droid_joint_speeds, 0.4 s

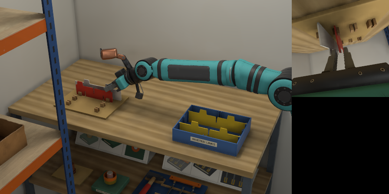R joints 7 33 67 11 23 -13, 1157 -122 80, 84 -3 -55, 3 100 0, 18. Camera 313 1312 944, 37 -79 -48, -91 -42 -2

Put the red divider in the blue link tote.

[0.00, 0.03, -0.03, 0.00, 0.00, 0.00, 0.84]
